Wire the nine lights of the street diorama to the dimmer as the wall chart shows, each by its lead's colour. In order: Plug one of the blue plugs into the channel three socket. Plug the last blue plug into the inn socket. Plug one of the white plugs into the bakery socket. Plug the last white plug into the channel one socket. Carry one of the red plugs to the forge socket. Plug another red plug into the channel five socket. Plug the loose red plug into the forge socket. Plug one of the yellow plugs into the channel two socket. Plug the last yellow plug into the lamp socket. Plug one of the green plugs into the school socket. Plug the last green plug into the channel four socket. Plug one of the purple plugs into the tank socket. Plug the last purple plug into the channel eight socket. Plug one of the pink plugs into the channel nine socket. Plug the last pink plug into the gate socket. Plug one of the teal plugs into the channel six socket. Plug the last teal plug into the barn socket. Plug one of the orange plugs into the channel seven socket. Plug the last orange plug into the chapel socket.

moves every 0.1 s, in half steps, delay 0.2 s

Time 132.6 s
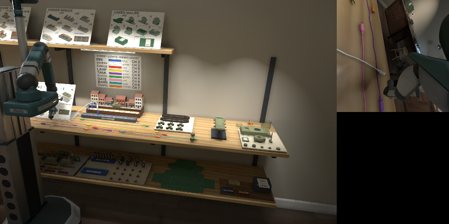C520 R277696707473595486549500413011t518528607i518566607m506543574e278563704

hold
R500500500500500500500
R499502498
R506506487499500503500
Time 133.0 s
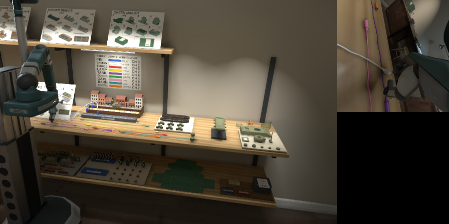C520 R277697707473595486549501413011t518528607i518566607m506543574e278564704

R515514477498500505500
R516528475498500505500
R512538481t500503500i500496501
R504534488498500501500t500502499i500498500m500500499
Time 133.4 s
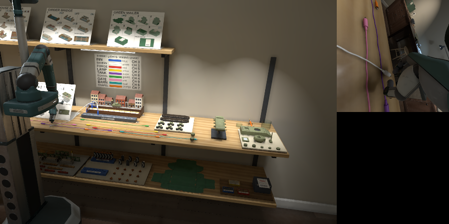C520 R279700703471594485549501413011t518528607i518566607m506543574e280566705

R500524496t500503499i500497500m500500501
R499512498i500499499m500501500
Ri500499500m500500501
Ri500498499m500500499
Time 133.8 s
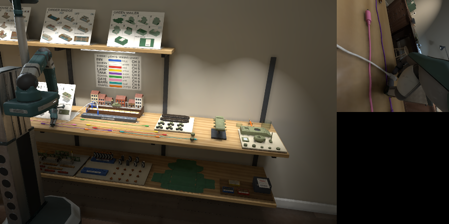C520 R280705702470594484549500413008t517530605i518564608m506543574e280570707

Rt501502500i501496499m500500497
Rm500500497
R501504497t501502500m500500497
Rt501503500i500498499m500500497
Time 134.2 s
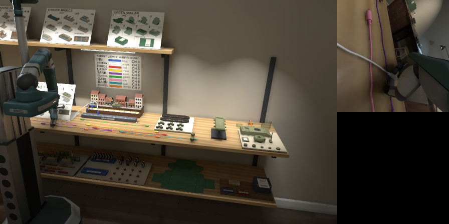C520 R279706702470594484549501413005t517532605i518560607m506543572e280570707

Rt500498502i500497502m500500503
hold
Rt501500502i500501501
Rt501504500i500499499m500501500
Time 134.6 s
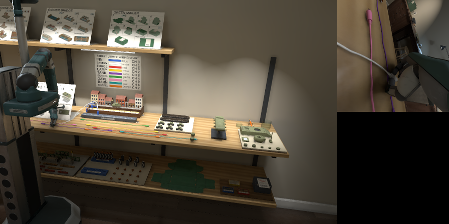C520 R280706702470594484549501413003t517532605i519558607m506543571e280570707

Rt501505499m500500497
Ri500498499
Rt501503500m500500497
Rm500500497
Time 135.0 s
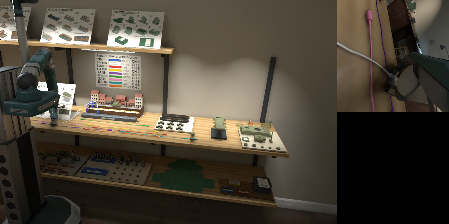C520 R279706702470594484549501413002t517534605i518558607m506544572e280570707

Rm500500497
Ri501497499m500500497
R501502497t501503500m500500497
R501492497t501505499i501495498m500500497
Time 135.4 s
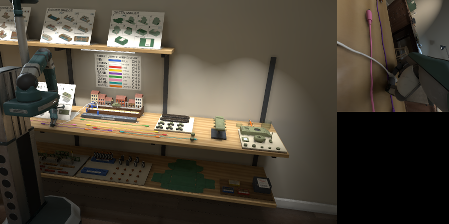C520 R279706702470594484549501413001t517534605i518558607m506544568e280570707

R501476497501500502500m500500497
R505464502506492511500
R514460508512484521500t500502500i500497499m500501498
R520460514519476529500i500498499m500501500
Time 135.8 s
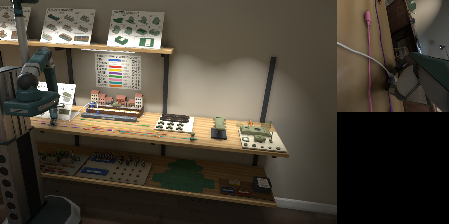C520 R280702702469594485550502413001t518535606i519558608m506544565e281565705

R524462519525466533500
R527466520530460534500t500502499m500500502
R527470522531456531500
R527472522533452526500m500500502
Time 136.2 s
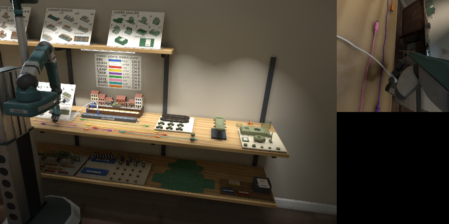C520 R284693706449586491565531431001t518535606i518558608m506545564e289554699

R527472522534450522500i501497498
R527472522534448517500t500503499i501496498
R525476523533448513500m500500499
R525482523531446508500t500504498i500495498m500500498
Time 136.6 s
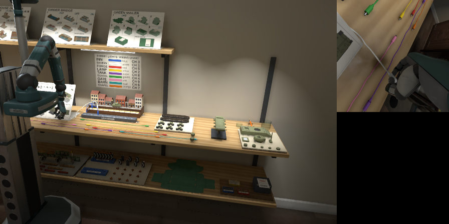C520 R290687711438578491576557468001t518535606i519558608m506545566e296545692

R527486520531444503500t500505498m500500497
R527490520532444501500i501495497
R527492520530444495500t500506498i501494497
R527496520529444491500
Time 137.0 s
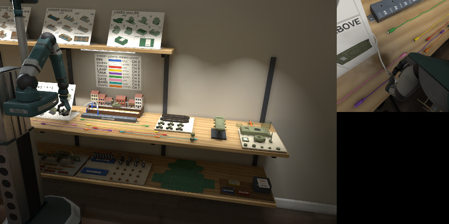C520 R295684715439578484578562509001t518535606i518558608m506545564e300541688

R526502518527444488500
R525508516527444486500
R526510514525444482500
R526514514524444478500
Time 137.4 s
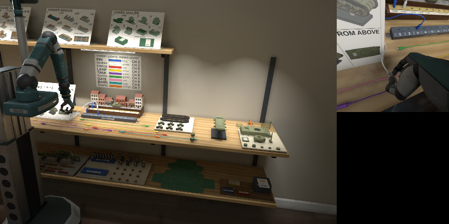C520 R302684719455587478567549557001t518536606i518558608m506545563e302540687

R526516514523446476500
R526520512522446473500
R525522510520448469500
R527524509520448467500
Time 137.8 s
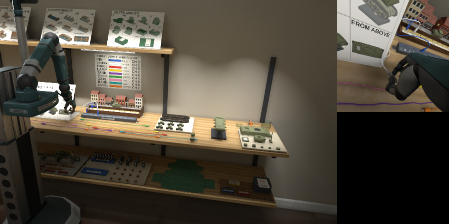C520 R308687722477595479547530583001t518536606i518558608m506545563e305544689

R527524509519450465500
R529528509516454462500
R530534506516456462500
R529542504513466467500
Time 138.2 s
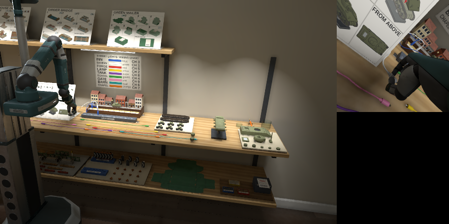C520 R315692725507599490517509598001t518536606i518558608m506545563e308551694

R529548502510478475500
R524546502505490485500t501503498i501495497m500501499
R517538500i501496498m500501500
R509522501500502500500t500502499i500497498m500500501
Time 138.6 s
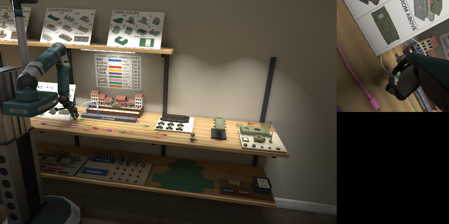C520 R322701726530595502496500600001t518536606i518558608m506545563e313563700

Rm500499502
R499500498502494495500t500501500i500499500m500500501
R499502498503486486500t500499500i500501500m500500499
R500502500504476477500t500497501i500503500
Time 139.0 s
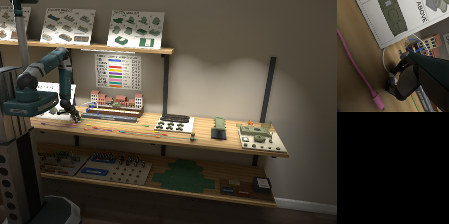C520 R323705726531595502496499600001t518535606i518558608m506545564e314566701

R500502500504470471500i500502500m500500499
R499502498505468466500t500498500
R499502498506468466500
R499504498505472468500
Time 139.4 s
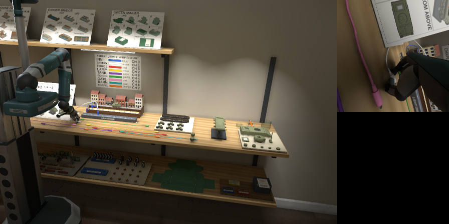C520 R324705727546588512477499597004t518533606i518560608m506545563e313570703

R499504498504478475500t500503500i500497500m500499508
R499504498501488485500t500505500i501495500m500499511
hold
Rt500500499i500499499
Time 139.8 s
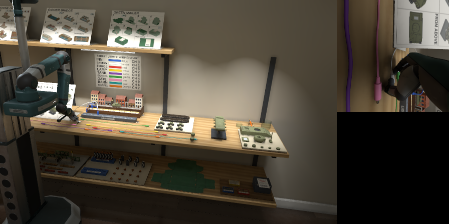C520 R324705727560576524460502592003t518533606i518560608m506544567e312575705

R501504497t500502498i500498498m499500500
Rt501504497i501496498m500500497
R501502497499498498500
R499502498509490484500t501505498m500500497
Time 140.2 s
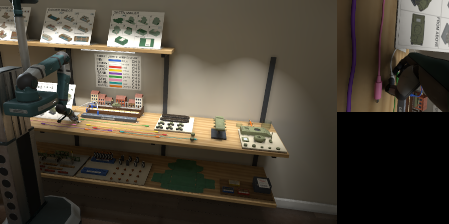C520 R324705727561576525459502591001t517535606i519558607m506544573e312575705

R499504498519478465500i500495499m500500497
R499504498516482468500m500500497
Rm500500497
Ri501495498m500500497
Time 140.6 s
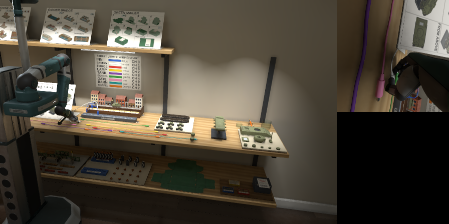C520 R324704727569563537451502587001t517535606i519558607m506544569e312583707

hold
Rt501506497m500500497
Rt502509495i502492496
R502502499t502510495m500501498
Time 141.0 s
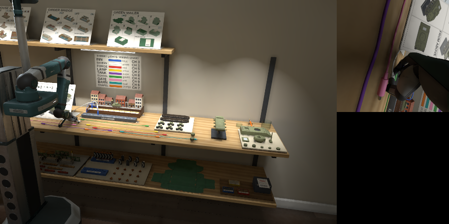C520 R324704727570560539450502587001t517535606i518558607m506544565e312584708

R500492500i501491496m500501498
R501478502i501491496
R506458515501502502500t501508496i501493497
R512444527503506508500t500505498i500496499
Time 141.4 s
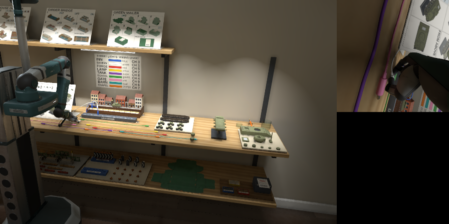C520 R325702728570560539450502587001t518535606i518558607m506545563e312581707

R512442526506514521500
R506446517509524535500
R504454511512530545500i501496498
R505462509514534548500
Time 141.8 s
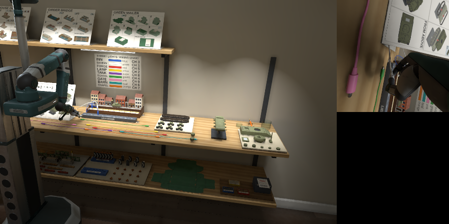C520 R326691732564569534459492591001t518535606i518558608m506545563e311567702

R505466507516534549500
R503470503516534549500
R502472499516536548500
R504472500516534548500
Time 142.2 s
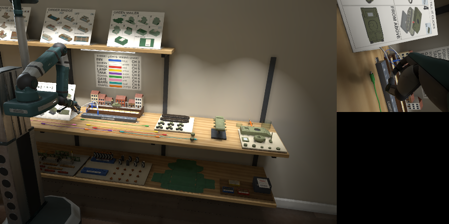C520 R326684734544585529490472596001t518535606i519558608m506545563e312557697

R507472508516536548500
R511472517516536549500
R512472526517536547500
R513474529517536547500t501505497
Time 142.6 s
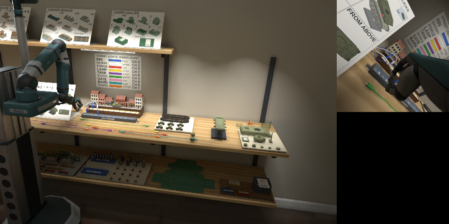C520 R327678736516593532531464588001t518535607i519558608m506545563e313551693

R516474530517536547500t502506497i501495497
R517474534517536547500t502507496i501494497
R516476539517534547500t501508495i501493496
R517476541517534547500t501510495i501492496
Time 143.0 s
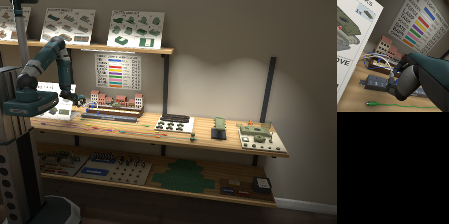C520 R329672744493590543564471571001t518534606i519557608m506545563e313547689

R517482541518536549500i501492495
R516492543520534548500
R508524544516526539500t501511494
R501560542510518528500
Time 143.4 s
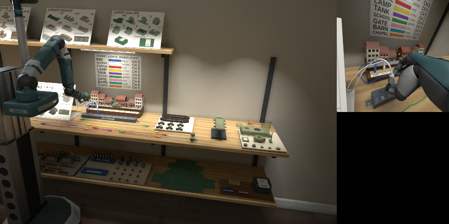C520 R331669752477579557584487552001t518534607i518557608m506545563e313547689

R497578533506508515500
R496580518502502506500
R496566508
R498546501
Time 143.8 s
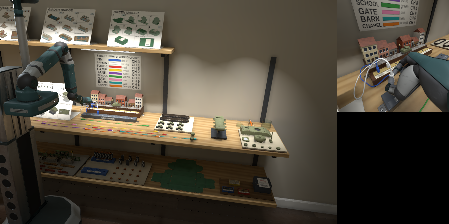C520 R330683760471573562589497545001t518535606i518558607m506545563e316561698

R501526497t501510495i501492496
R501510497t501507497i501495498
Rt501505498i501497499
hold
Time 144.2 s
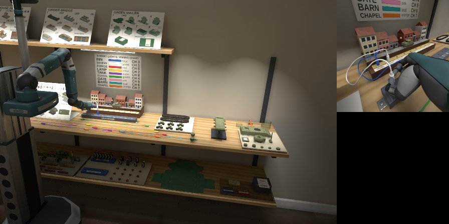C520 R330690760471572563589497545001t518535607i518558608m506545563e316568701

hold
R500502500499498498500t500505497
R501506502496496495500
R499508503495494493500
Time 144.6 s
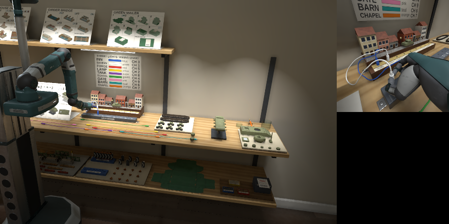C520 R330690760471573562589496545001t518535607i519558608m506545563e317568701

R499508503495494493500
hold
hold
Ri500495498
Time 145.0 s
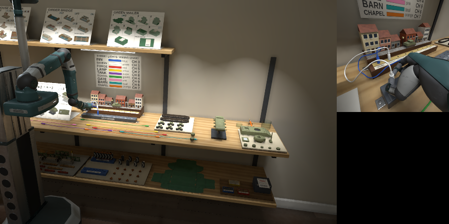C520 R330692761472576559587494549001t518535606i519558608m506545563e316569701

hold
hold
R501504497
R501510497
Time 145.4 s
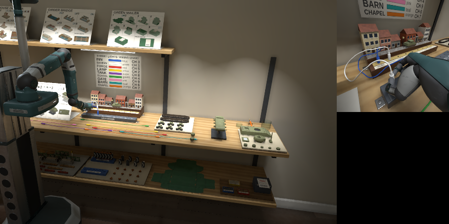C520 R330692760472576559587494549001t518535606i518558608m506545563e316569701

R501512497
R500510500
R501506497t500506497i501495497
R503504497t500507497i501494497
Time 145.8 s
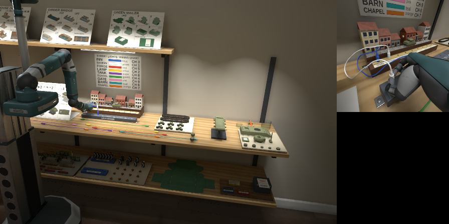C520 R330694760472576559587494549001t518535606i518558608m506545563e317570702

R505502496t500508496i501493496
R503502497500500500500t500509496i502492496
R502502499t500510495i502491495
Rt500511495
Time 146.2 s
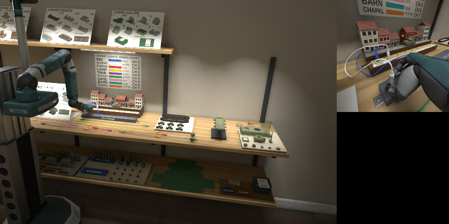C520 R331694760473576559587494548001t519535606i518558608m506545563e317571702

hold
hold
hold
Rt500513493i502489493
Rt501518490i503484490
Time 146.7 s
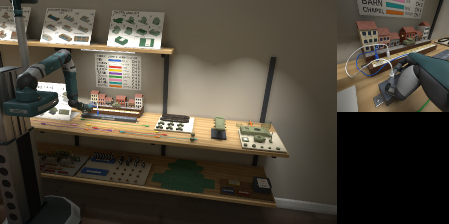C520 R331694760473576559587494548001t519535606i519558608m506545563e317571702

R501504502t501518489i502484489
R501506502t501519489i501483489
R502510499i503483489
R502512499
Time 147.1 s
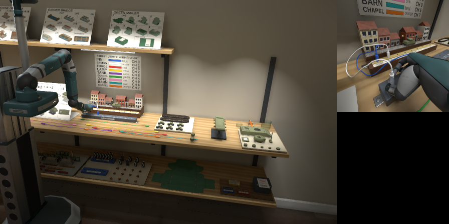C520 R331694760473576559587494548001t518535606i519557608m506545563e317571702

R502514499
R502514499
R502516499
R500516500
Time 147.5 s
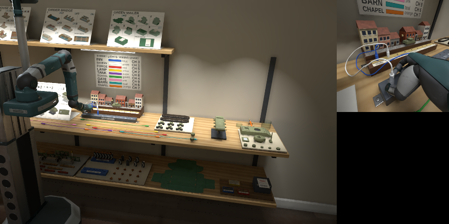C520 R331695759473576559587493548001t519535606i518557608m506545563e317572702

R500514500
R500514500
R500514500
R500514500
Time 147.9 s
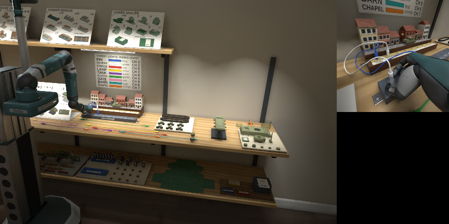C520 R331697759473576559587493548001t519535606i518557608m506545563e318573703

hold
hold
R500504500
R498498501t501514493i503487492
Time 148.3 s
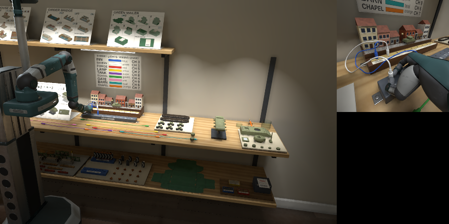C520 R331697759473576559587493548001t519535606i518557608m506545563e318574703

R498496501t500505498i501495498
Rt500499500i500501500
Rt501496500i500503500
Rt500494499i499505499
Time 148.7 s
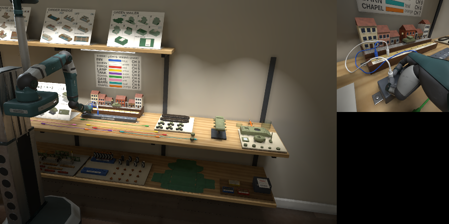C520 R331697759473576559587494548001t518536606i518558608m506545563e318573703

Rt500491501i499509499m500499505
Rt499495500m500499506
Ri499504500m500500506
R501498497m500500506
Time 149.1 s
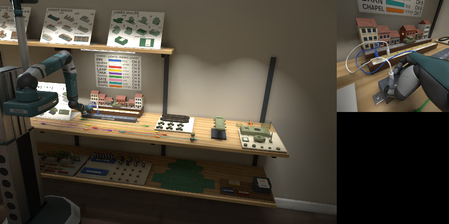C520 R331696759473576559587494548012t518528607i517566607m506544566e317573703

R508492486500502500500m500500506
R513480478500504500500i500499500
R511456479500504500500
R507434485
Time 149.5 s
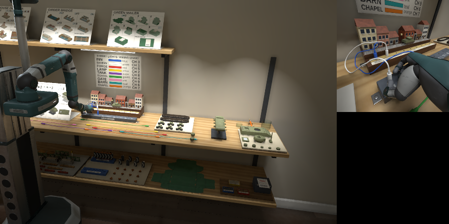C520 R332694757474576559588494547012t518528606i517567607m506544573e318571701

R503410490500502500500
R499394492
R492390477
R485398459
